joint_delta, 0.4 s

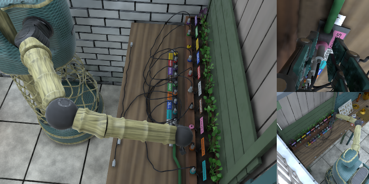R joints 113 60 45 74 137 69 87, 801 -549 68, 0 44 -90, -100 2 1, 27. Torso joints 597. Base. Camera 649 -1117 1246, -3 57 -82, 100 6 0

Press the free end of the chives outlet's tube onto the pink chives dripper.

R553508502473498571501516 B500500500
